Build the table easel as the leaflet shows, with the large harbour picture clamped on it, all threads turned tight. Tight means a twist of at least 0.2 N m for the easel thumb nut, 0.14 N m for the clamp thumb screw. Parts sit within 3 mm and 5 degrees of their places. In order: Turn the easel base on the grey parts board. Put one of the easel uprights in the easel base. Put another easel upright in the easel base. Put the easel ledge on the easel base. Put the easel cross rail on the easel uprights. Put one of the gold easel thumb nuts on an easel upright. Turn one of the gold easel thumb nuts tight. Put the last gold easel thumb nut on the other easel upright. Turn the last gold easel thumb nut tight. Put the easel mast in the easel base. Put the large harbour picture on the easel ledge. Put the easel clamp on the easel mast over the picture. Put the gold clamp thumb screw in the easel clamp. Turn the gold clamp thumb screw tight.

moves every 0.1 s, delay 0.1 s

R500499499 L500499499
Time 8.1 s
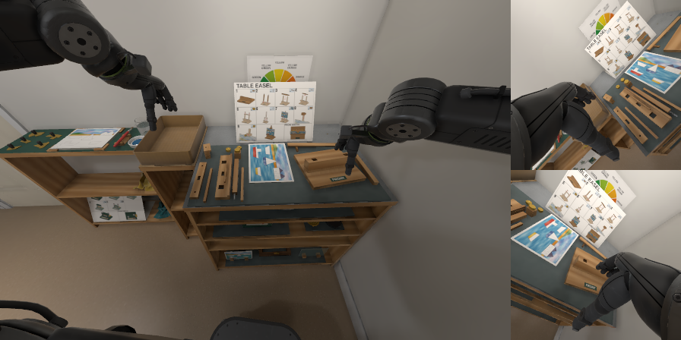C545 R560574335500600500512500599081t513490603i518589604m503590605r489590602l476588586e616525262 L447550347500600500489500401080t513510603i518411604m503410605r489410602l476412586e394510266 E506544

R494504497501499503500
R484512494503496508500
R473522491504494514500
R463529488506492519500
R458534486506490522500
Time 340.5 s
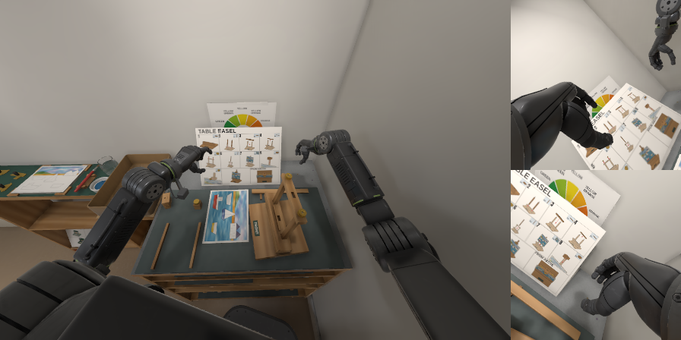C548 R551620379485599504494495600038t513514604i518564605m503565605r490565602l477567591e574591282 L462599353532577556463564433034t513493604i512429605m505463563r492467556l482467550e403613256 E517546

hold
hold
R501499498
hold
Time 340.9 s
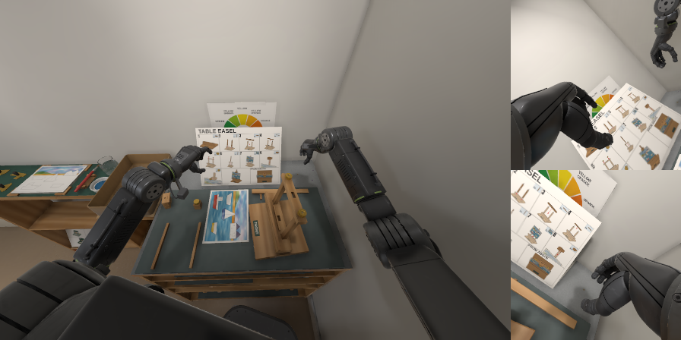C548 R553620379487599502496497600038t513514604i518564605m503565605r490565602l477567591e574590282 L462599353532577556463564433034t513493604i512429605m505463563r492467556l482467550e403613256 E517546

hold
R501500498 L501500498
R501504498e498504501 L501504498e501506501
R501511498e498511501 L501511498e501513501
R500519498e498519501 L501519499e501521502
R500526499e499524501 L500526499e501526501
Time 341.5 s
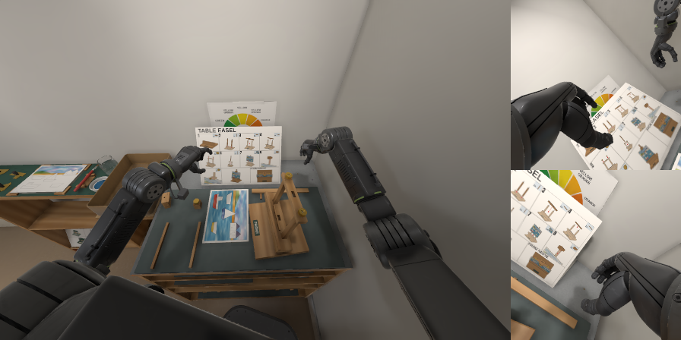C548 R553620379487599502496497600038t513514604i518564605m503565605r490565602l477567591e574590282 L462600353531577556463564433034t513493604i512429605m505463563r492467556l482467550e403613256 E517546

R500532499e498528500 L500532499e501529499
R501533499e498529500 L500533499e501530498
R501532498e498529500 L501532498e501530499
R501530498e499528501 L501530498e501529500
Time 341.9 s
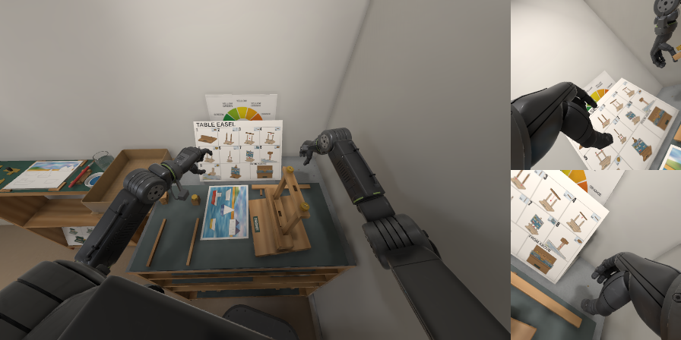C548 R553622379487599502496497600038t513514604i518564605m503565605r490565602l477567591e574591282 L462601353532577556463564433034t513493604i512429605m505463563r492467556l482467550e404613255 E517546

R501527498e499527501 L501527498e500529502
R501527499e499527501 L501527499e500529502
R501528499e499527501 L501527499e500529502
R500527499e499527501 L500527499e500529502
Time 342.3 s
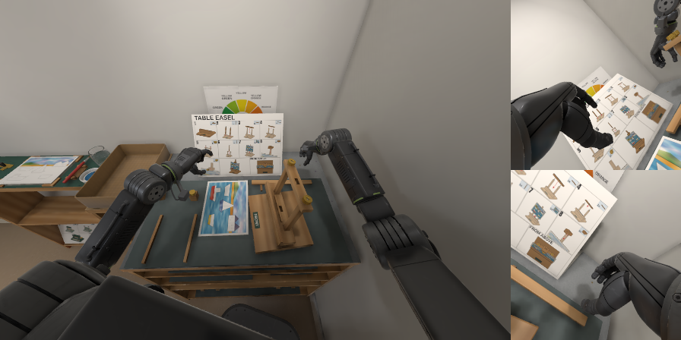C548 R553622379487599502496497600038t513514604i518564605m503565605r490565602l477567591e574591282 L462601353532577556463564433034t513493604i512429605m505463563r492467556l482467550e404613255 E517546

R500528498e499528501 L500527499e500529502
R500527498e499528501 L500528499e500529501
R501528498e499528501 L501528499e500529501
R501527498e499527501 L501527498e500529502
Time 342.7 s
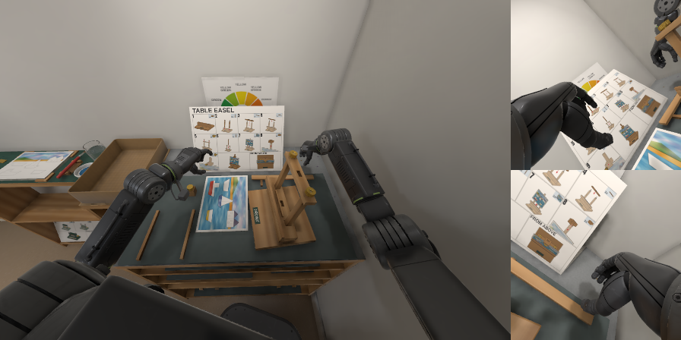C548 R553622379487599502496497600038t513514604i518564605m503565605r490565602l477567591e574591282 L462601353532577556463564433034t513493604i512429605m505463563r492467556l482467550e404613255 E517546

R501528499e499528501 L501528498e500529501
R501528499e499528501 L501528498e500530501
R500529499e499528501 L501529499e500530501
R500527498e500527501 L501526499e500529502
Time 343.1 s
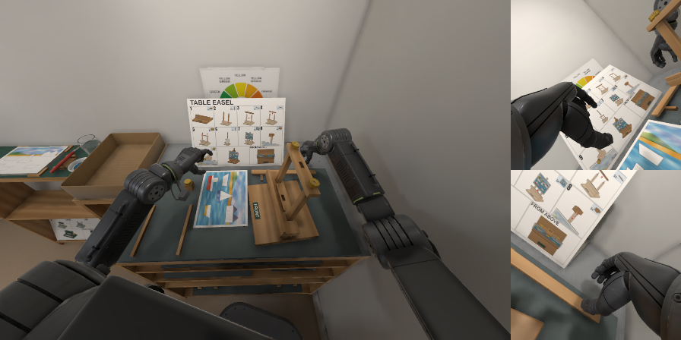C548 R553622379487599502496497600038t513514604i518564605m503565605r490565602l477567591e574591282 L462601353532577556463564433034t513493604i512429605m505463563r492467556l482467550e404613255 E517546

R500522498e500525501 L500522499e500527504
R501515498e500519502 L500515499e499521505
hold
hold
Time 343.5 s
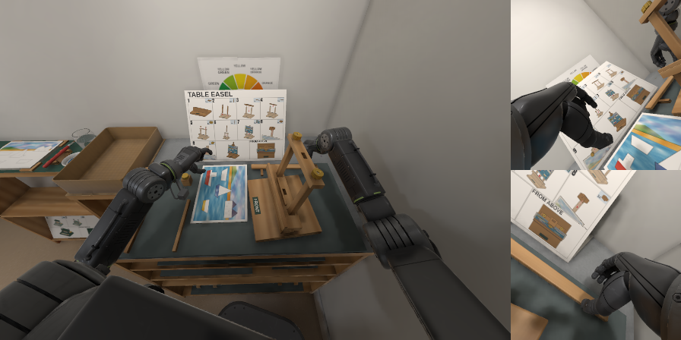C548 R553620379487599502496497600038t513514604i518564605m503565605r490565602l477567591e574590282 L462600353532577556463564433034t513493604i512429605m505463563r492467556l482467550e403613256 E517546

hold
hold
R500508499500501500500
R500516499
R500521498
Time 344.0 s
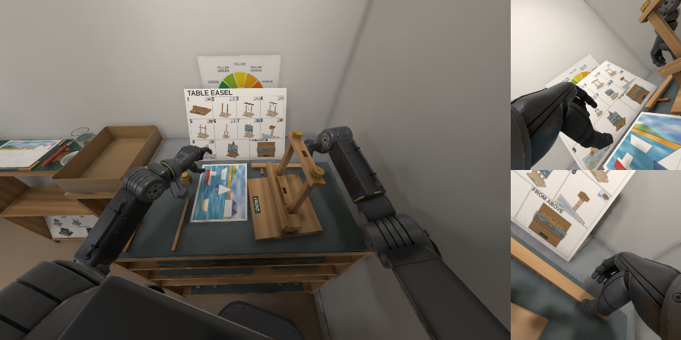C548 R553621379487599502497497600038t513514604i518564605m503565605r490565602l477567591e574591282 L462599353532577556463564433034t513493604i512429605m505463563r492467556l482467550e403613256 E517546

R500521498
R500520498
R500519499
R500514499
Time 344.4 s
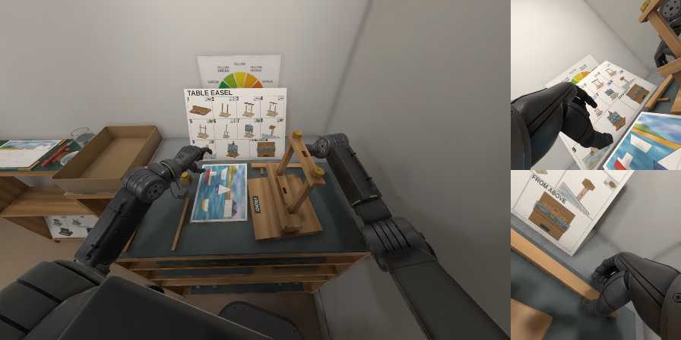C548 R553628379487599502497497600038t513514604i518564605m503565605r490565602l477567591e573593281 L462599353532577556463564433034t513493604i512429605m505463563r492467556l482467550e403613256 E517546

hold
hold
Rt500502500i500498500m500498500r500498500l500496500
Rt500504500i500496500m500496500r500495500l500494500
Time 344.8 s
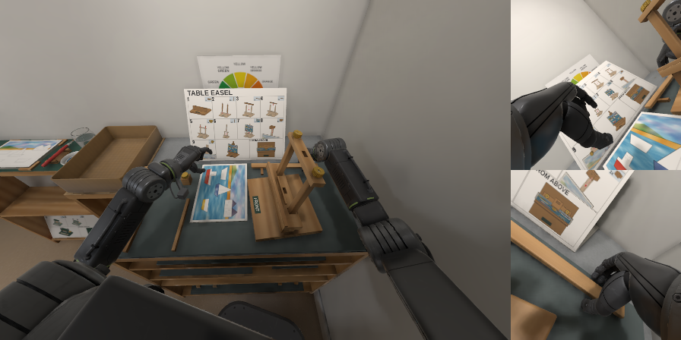C548 R553631379487599502497497600038t513514604i518564605m503565605r490565602l477567591e572593281 L462599353532577556463564433034t513493604i512429605m505463563r492467556l482467550e403613256 E517546

Ri500496500l500494500
Rt500504500i500496500m500496500r500495500l500494500
Ri500496500m500496500r500495500l500495500
Rt500503500i500496500m500496500r500495500l500495500
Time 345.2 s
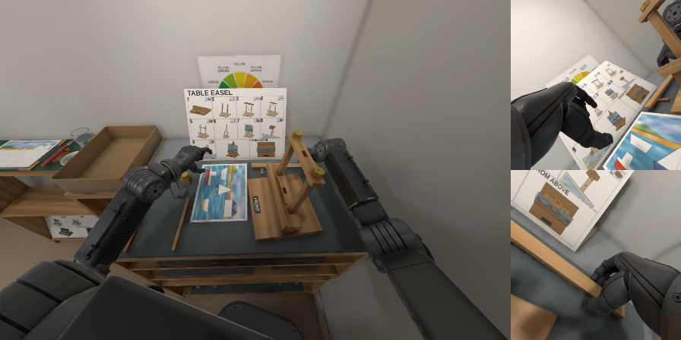C548 R553631379487599502497497600028t513519604i518559605m503559605r490558602l477558591e572593281 L462600353532577556463564433034t513493604i512429605m505463563r492467556l482467550e403613256 E517546

Rt500503500i500496500m500496500r500495500l500495500
Rt500503500i500496500m500496500r500495500l500495500
Rt500503500i500496500m500496500r500495500l500495500
Rt500499500i500496500m500496500r500501500l500495500
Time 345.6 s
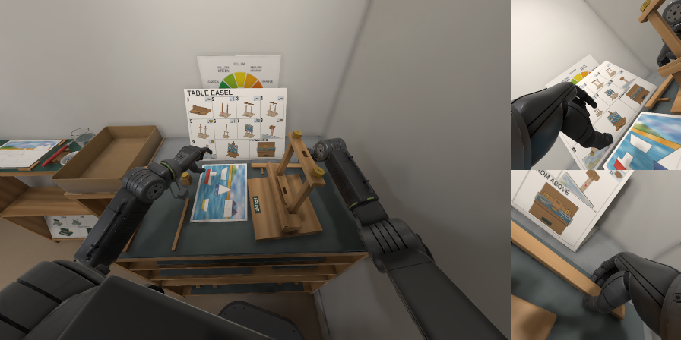C548 R553631379487599502497497600022t513520604i518555605m503555605r490554602l477553591e572593281 L462600353532577556463564433034t513493604i512429605m505463563r492467556l482467550e403613256 E517546

Ri500501500m500496500l500495500
Rt500505499i500498499m500500499r500499500l500500501
Rt501515497i500494498m500499499r500498499l500501500
Rt502523493i499489497m500497498r500497499l500502500
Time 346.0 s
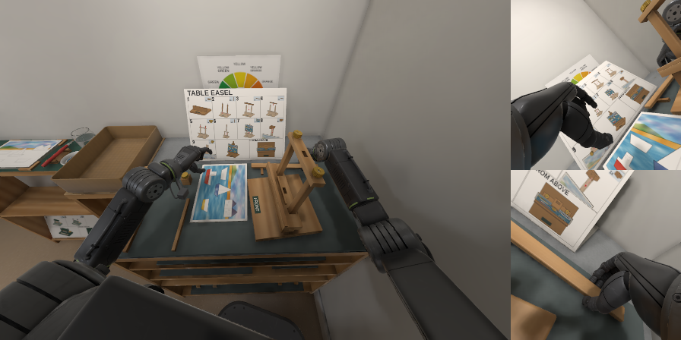C548 R553631379487599502497497600021t513520604i518554605m503554605r490554602l477549592e572593281 L462600353532577556463564433034t513493604i512429605m505463563r492467556l482467550e403613256 E517546

R501498498t502523493i499489496m500494498r500497499
R501488498i499487496
R501476498m501493498l500499500
R501467499t501521493
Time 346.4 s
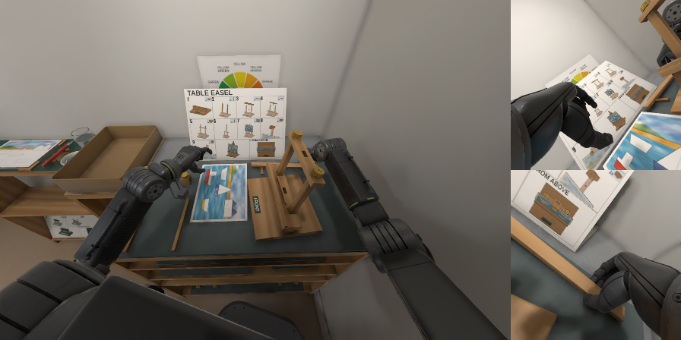C548 R553629379487599502497497600019t513522604i517554605m503554605r489553602l477551592e573593281 L462600353532577556463564433034t513493604i512429605m505463563r492467556l482467550e403613256 E517546

R500466499
R500475499
hold
hold
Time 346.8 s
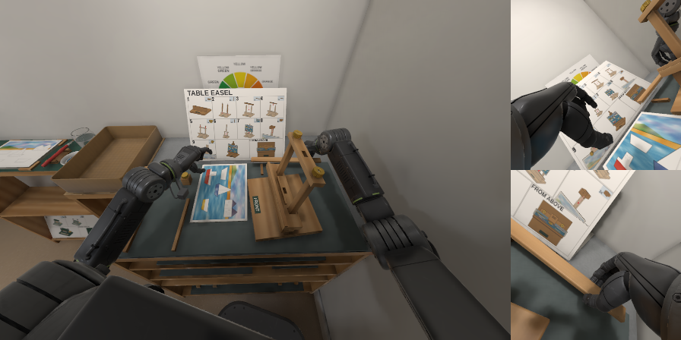C548 R553620379487599502497497600019t514522604i517554605m504553605r489553602l477550592e574590282 L462600353532577556463564433034t513493604i512429605m505463563r492467556l482467550e403613256 E517546

hold
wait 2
R501498498 L501498498
R501495498e501495501 L501495498e500496501
R501490498e501489501 L501489498e500491501
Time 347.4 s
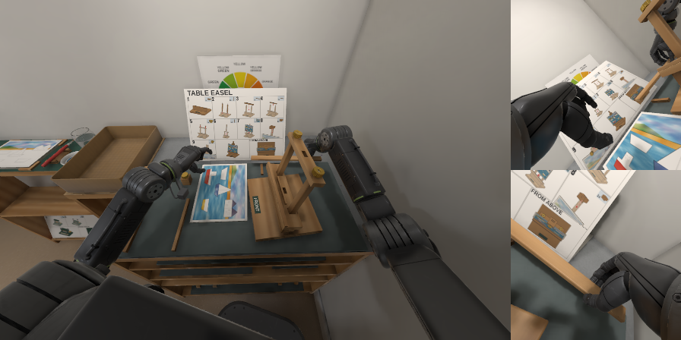C548 R553619379487599502497497600019t514522604i517554605m504553605r489553602l477550592e574590282 L462599353532577556463564433034t513493604i512429605m505463563r492467556l482467550e403613256 E517546

R501483499e500483501 L501483499e500484501
R500477499e499477501 L500477499e501478501
R500471498t499522493m500494498e499472501 L500472499e500474502
R500466498e500469501 L500466499e500471503
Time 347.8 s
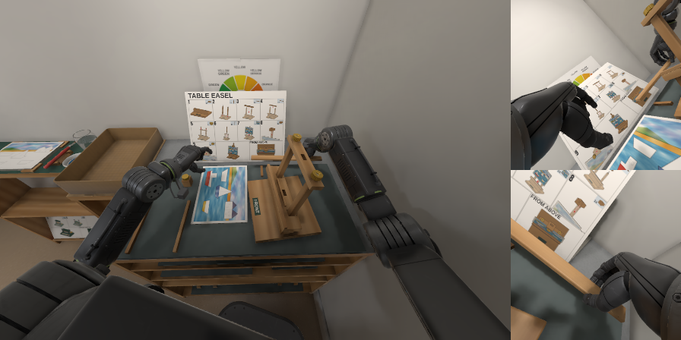C548 R553619379487599502497497600019t514522604i517554605m504553605r489553602l477550592e574590282 L462599353532577556463564433034t513493604i512429605m505463563r492467556l482467550e403613256 E517546

R501464498e500468501 L501464499e499469504
R501465499e500467502 L501464499e499469504
R501467499e499468501 L501467499e500470503
R501468499e499469501 L500469498e500470501
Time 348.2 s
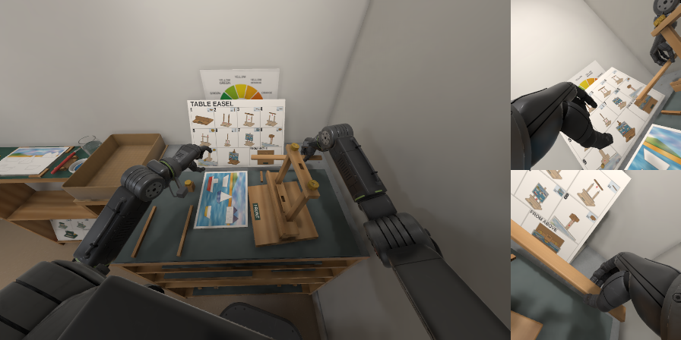C548 R553618379487599502497497600019t513522604i517554605m504553605r489553602l477550592e575588283 L462598353532577556463564433034t513493604i512429605m505463563r492467556l482467550e403611257 E517546

R501470499e499470501 L500471498e501471500
R500470498e499470501 L500470498e500471501
R500471498e499470501 L501471499e501472501
R500470498e499470501 L501470499e500471502
